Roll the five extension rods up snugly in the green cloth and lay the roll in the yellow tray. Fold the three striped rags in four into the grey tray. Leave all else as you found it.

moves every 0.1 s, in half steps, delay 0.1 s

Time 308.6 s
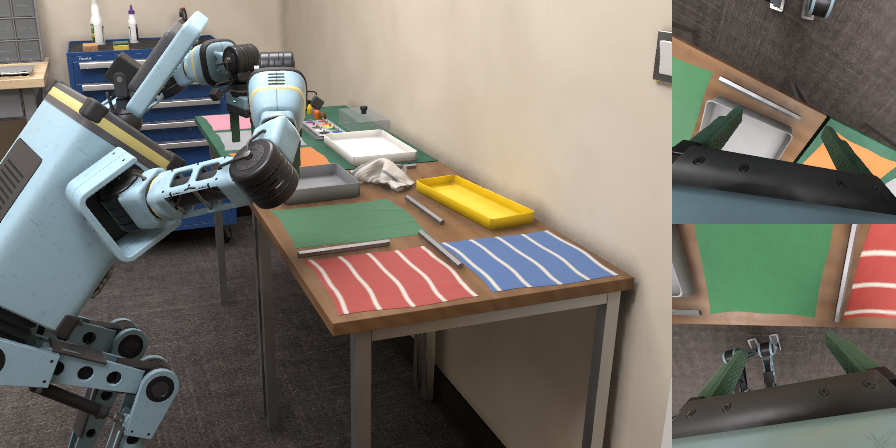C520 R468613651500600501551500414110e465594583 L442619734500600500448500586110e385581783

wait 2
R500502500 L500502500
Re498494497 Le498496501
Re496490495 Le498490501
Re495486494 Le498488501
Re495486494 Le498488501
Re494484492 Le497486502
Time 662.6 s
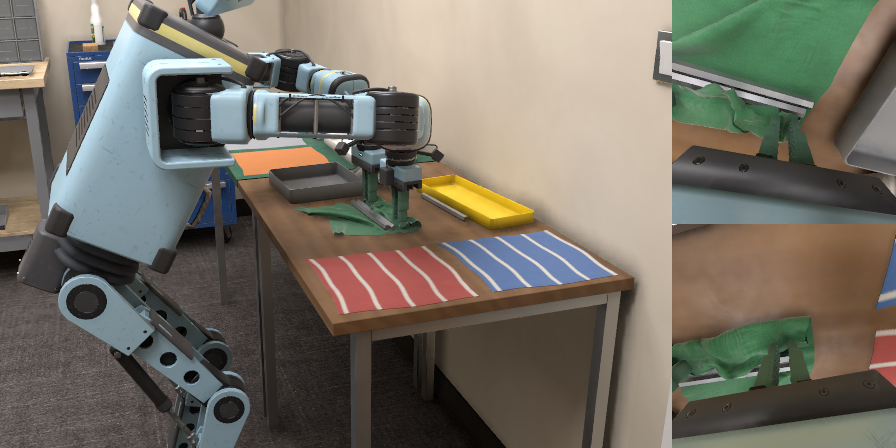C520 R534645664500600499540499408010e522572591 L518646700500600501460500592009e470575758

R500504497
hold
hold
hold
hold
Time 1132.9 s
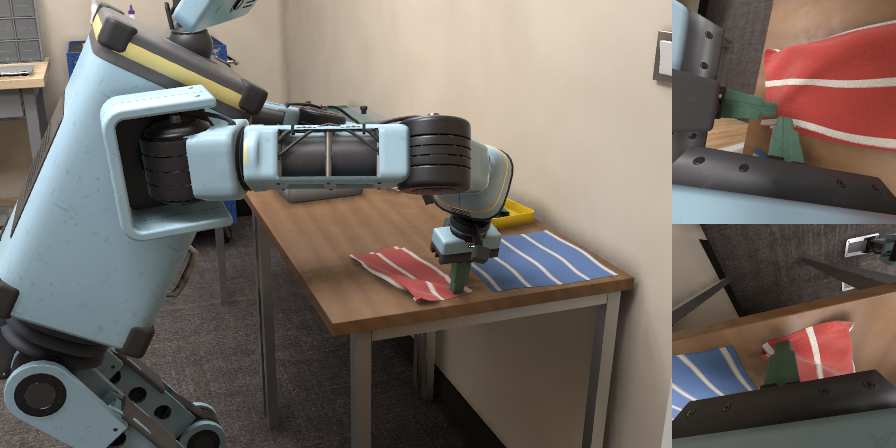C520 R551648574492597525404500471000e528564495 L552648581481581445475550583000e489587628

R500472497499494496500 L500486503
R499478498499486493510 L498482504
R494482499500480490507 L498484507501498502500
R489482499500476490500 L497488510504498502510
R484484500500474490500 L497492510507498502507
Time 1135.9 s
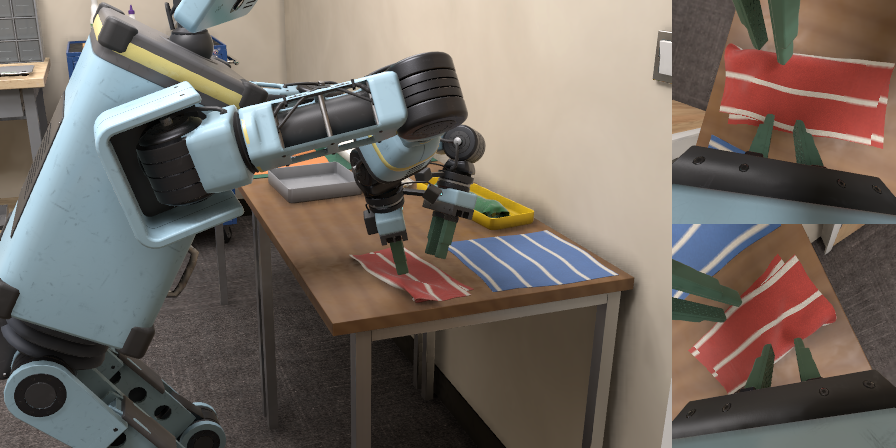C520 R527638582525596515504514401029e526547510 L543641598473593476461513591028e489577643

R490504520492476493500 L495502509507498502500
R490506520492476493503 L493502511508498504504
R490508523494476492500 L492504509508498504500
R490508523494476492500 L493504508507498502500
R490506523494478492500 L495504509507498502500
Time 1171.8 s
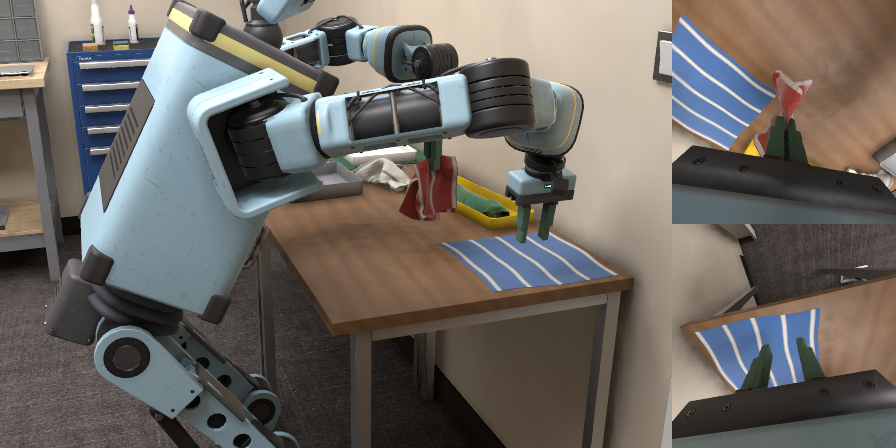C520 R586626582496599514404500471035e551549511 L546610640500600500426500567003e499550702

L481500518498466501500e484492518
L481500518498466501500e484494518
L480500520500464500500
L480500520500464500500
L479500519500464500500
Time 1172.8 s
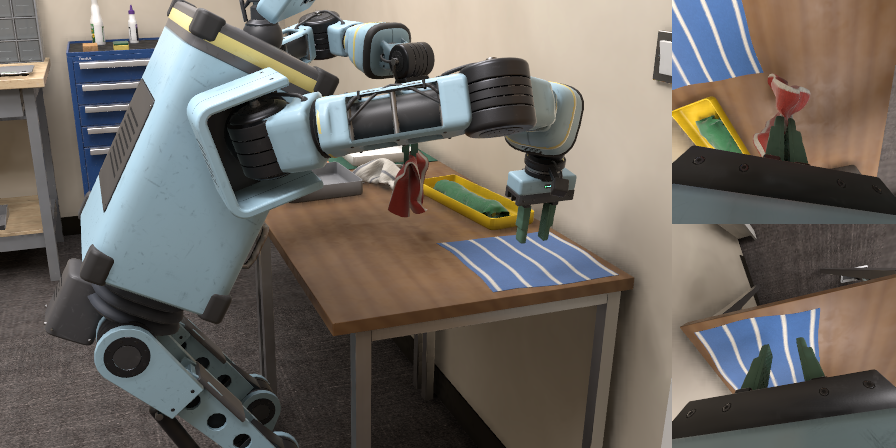C520 R586626582496599514404500471035e551549511 L536610650500600500400500508003e489548712

L479502522500464500500e476494519
L479502522500466500500e477490516
L479502522500464500500
L479502522500464500500
L480504523500464500500
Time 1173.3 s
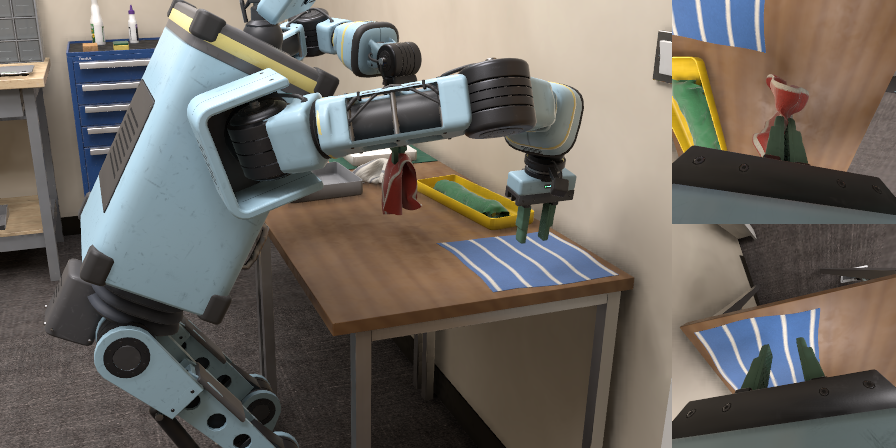C520 R586626582496599514404500471035e551549511 L530610656500600500403500475003e482547717

L480504523500466500500
L479504524500466500500
L479504524500464500500
L479506524500464500500
L479506524500466500500
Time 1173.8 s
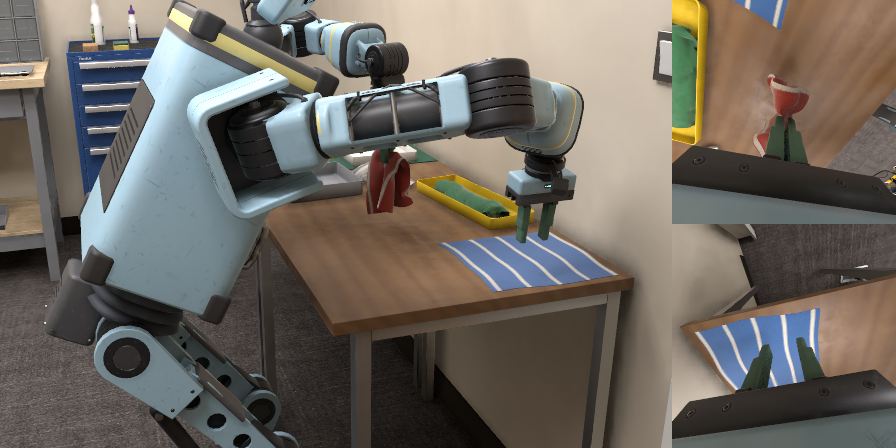C520 R586626582496599514404500471035e551549511 L524612662500600500416500445003e475548723

L480504526500466500500e470498516
L478504527500464500500
L477504526498464501500
L477506526500464503500
L478506527501464502500
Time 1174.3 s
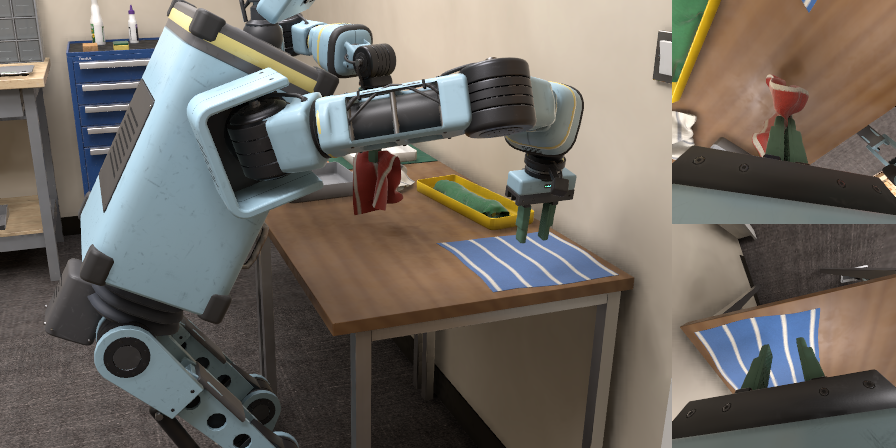C520 R586626582496599514404500471035e551549511 L518613669500600500438500421003e466549727

L478506527500466500500
L478506527500466500500
L478506527500464500500
L475506527500464500500e461504512
L475506527500466500500
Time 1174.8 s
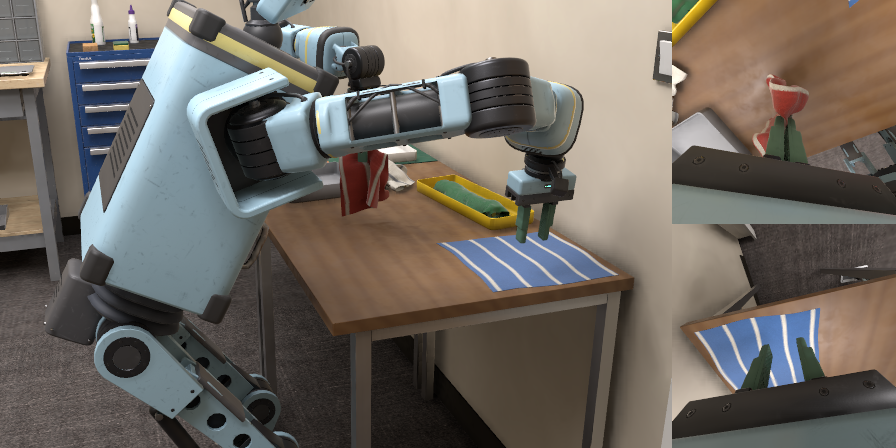C520 R586626582496599514404500471035e551549511 L512615677500600500467500405003e456552731

L475508527500466500500
L477510529500464500500
L476510531500464500500
L476510537500464500500
L477510536500468500500
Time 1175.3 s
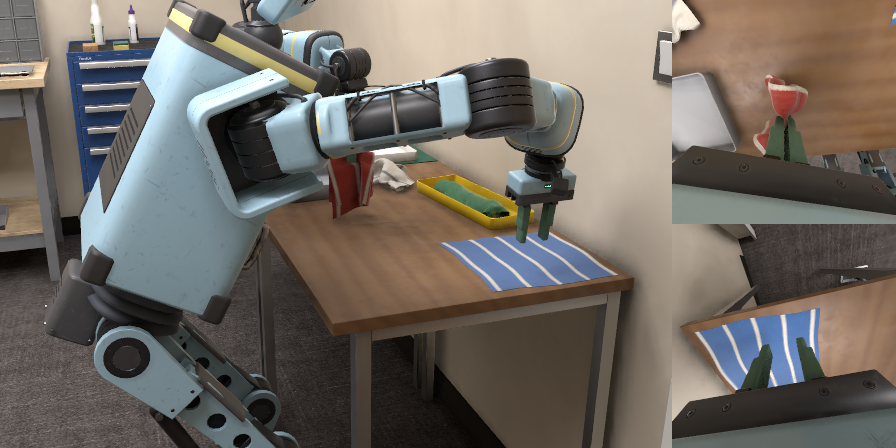C520 R586626582496599514404500471035e551549511 L505617684500600500499500400003e445556734

L484506522501480502500
L496502508
hold
hold
hold
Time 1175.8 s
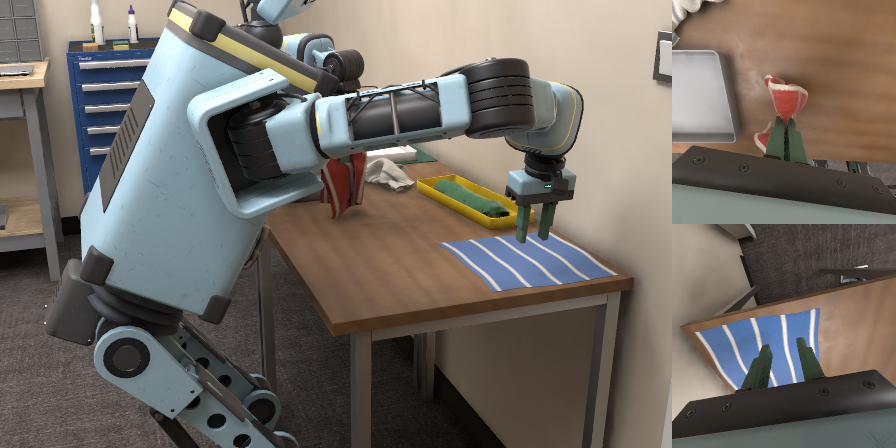C520 R586626582496599514404500471035e551549511 L503618688499600500512500401003e442557735

hold
L490506520499484498500
L481514543499472498500
L474520558500472500500
L476520560500478500500
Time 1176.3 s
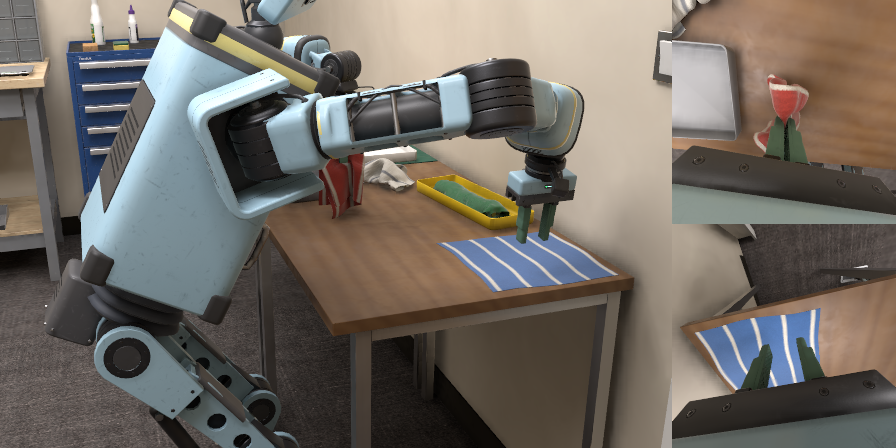C520 R586626582496599514404500471035e551549511 L500620694500600500524500403003e433561735

L481518553500484500500
L486516541501490502500
L493510523
hold
hold
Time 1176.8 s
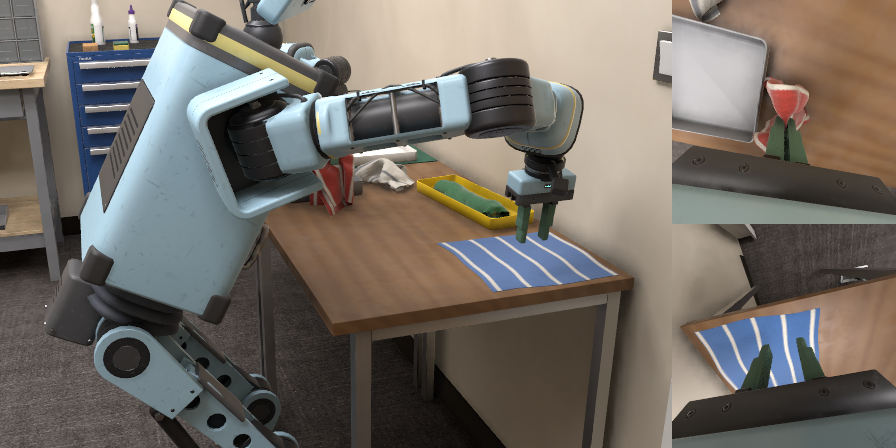C520 R586626582496599514404500471035e551549511 L496624705499600500534500406003e426564735

hold
hold
hold
hold
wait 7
L499504508499498498500
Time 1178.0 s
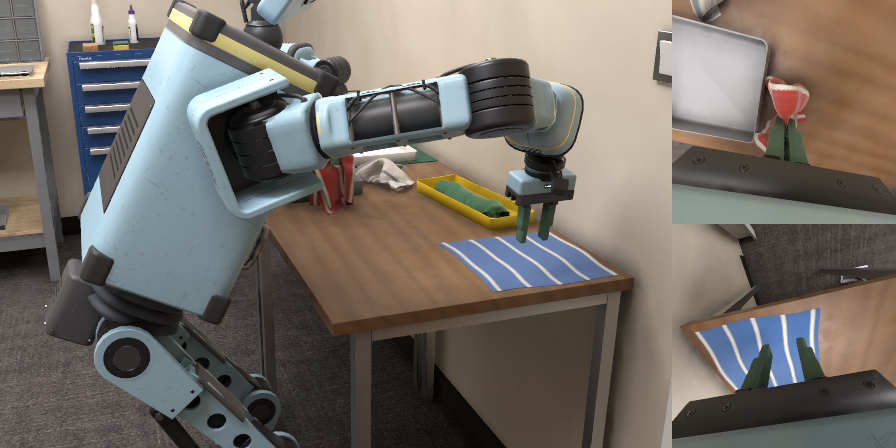C520 R586626582496599514404500471035e551549511 L496624705499600500534500406003e426564735

L496508518496498498500
L494512528495500497500
L492516535495500497500
L489518541493500498500
L487520545492498496500
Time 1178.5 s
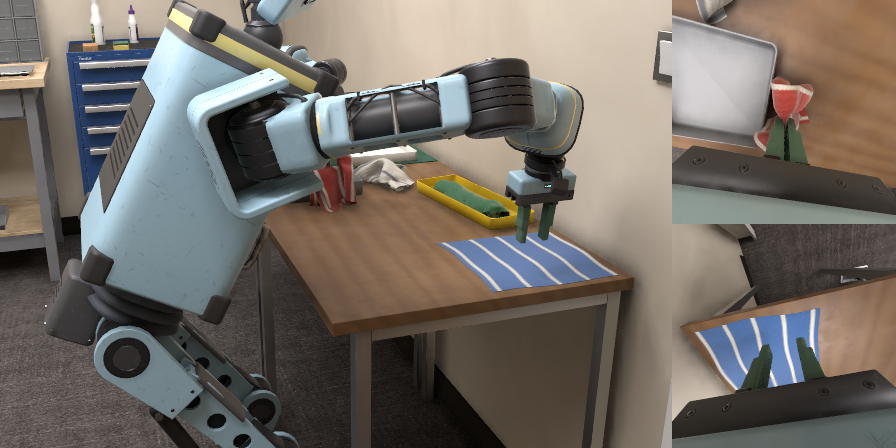C520 R586626582496599514404500471035e551549511 L495627711502600496534496406003e419567734

L486518547489498496500
L485518545488500494500
L485516545486500495500
L483516544486500495500
L483518544485500494500
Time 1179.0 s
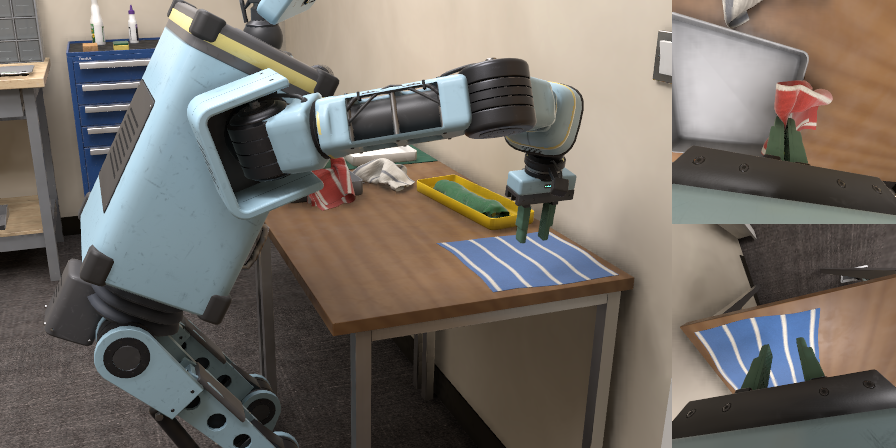C520 R586626582496599514404500471035e551549511 L491632723506599485534484407003e410569732

L485518545485500494500e481512492
L485518545483500495500e488510494
L485520542482500494500e492508496
L486522541482500494500e496504498
L485524542482500494500
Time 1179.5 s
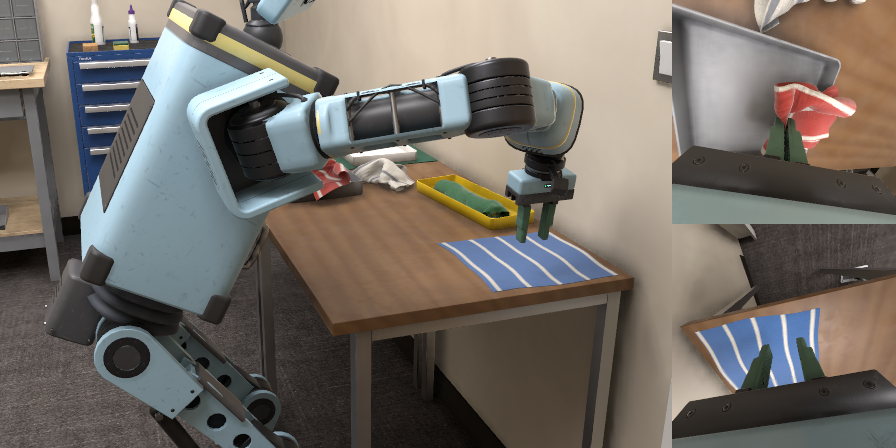C520 R586626582496599514404500471035e551549511 L486637735511595470532468411003e407572730

L486522541482500494500
L486524541483500495500
L487522538485500494500
L489520534486500495500
L491516525489500496500
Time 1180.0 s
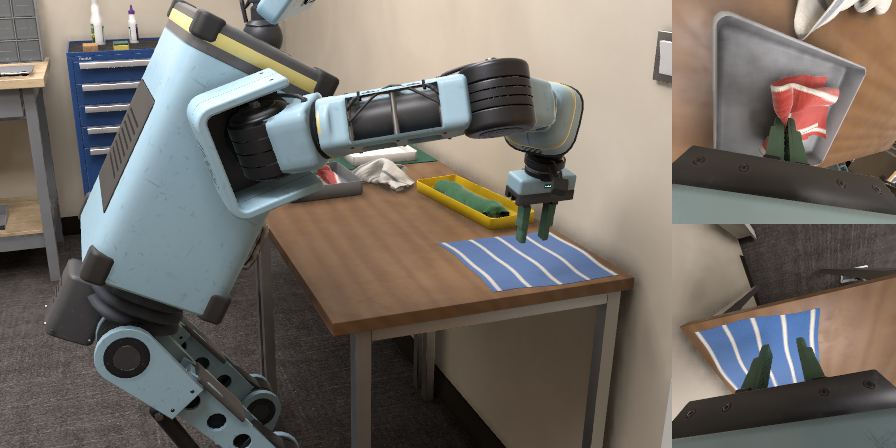C520 R586626582496599514404500471035e551549511 L482643746517588456530453417003e411571732

L495512517493500498500
L497506510496500498500
hold
hold
hold
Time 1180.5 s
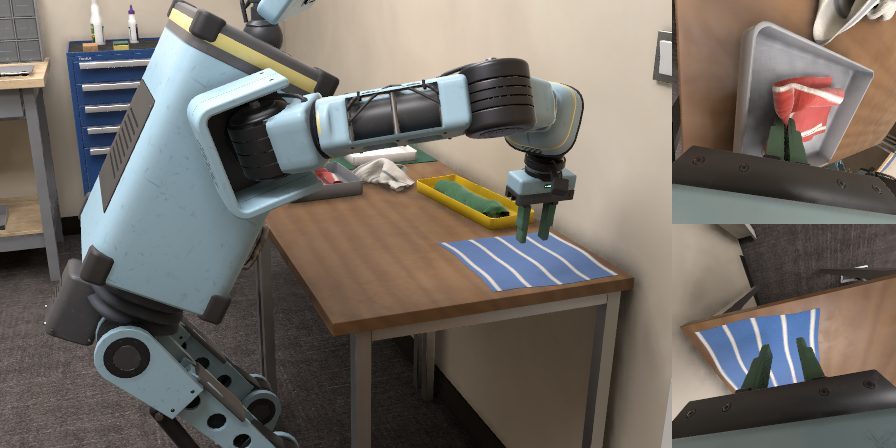C520 R586626582496599514404500471035e551549511 L481645749518586452529448419003e413570733

hold
hold
L499502498
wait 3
L500504500498500501500
L500506500498500501510
L500502497498500501509
L502498496500500500504
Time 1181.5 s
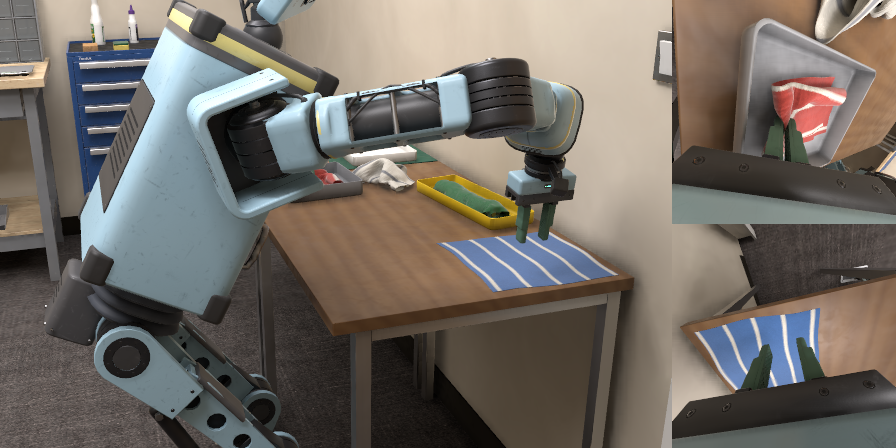C520 R586626582496599514404500471035e551549511 L481646749517586451529448420013e414570733

L502496499
L500494503
L496488511
L494478518
L491468525
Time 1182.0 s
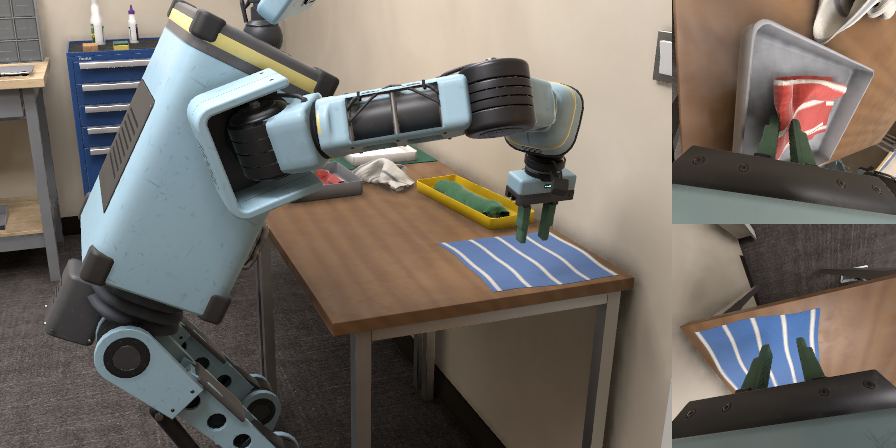C520 R586626582496599514404500471035e551549511 L481644750517586451529448420016e413570733

L491460525
L492458522507500502500
L494460515511500504500
L497462510515500506500
L499468506515500506500
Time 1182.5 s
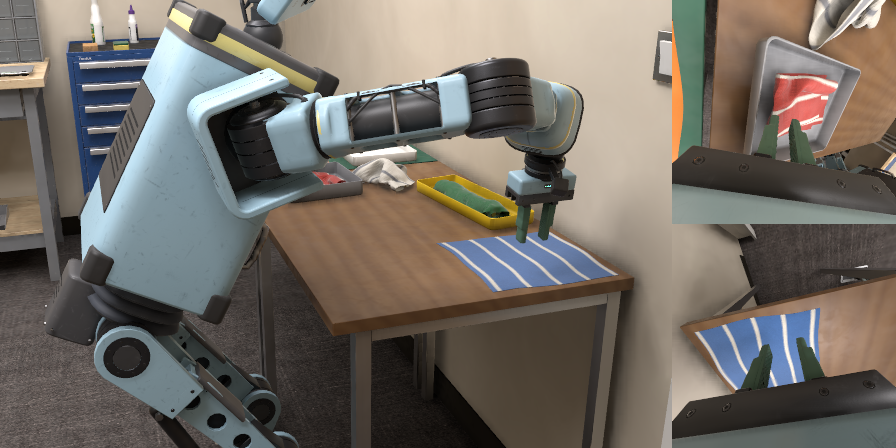C520 R586626582496599514404500471035e551549511 L479633755516588456530453417016e411570732

L500480503510500503500
hold
hold
hold
R503500500 L507494487504506502500
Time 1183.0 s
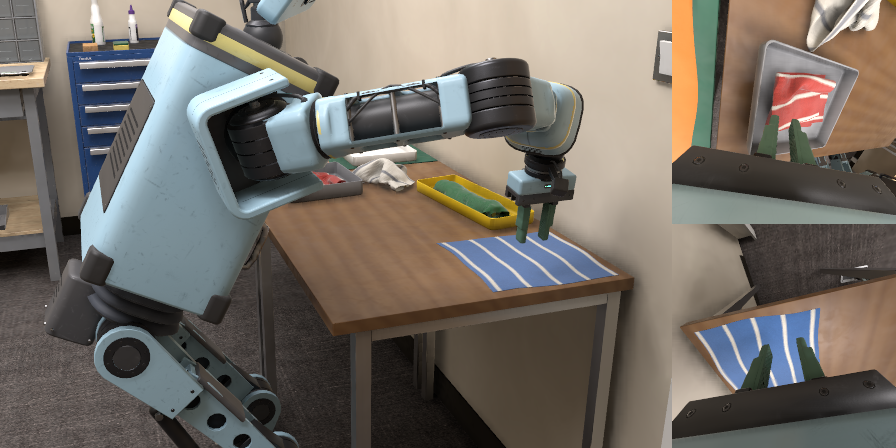C520 R586626582496599514404500471035e551549511 L479630756514591461531459414016e409570731

R506500501500500500503 L516484472507512502505
R510502503 L529474457511518501500
R511502504 L538466445514522502504
R514504505 L545462434515526503500
R515504506 L548464429517528502504
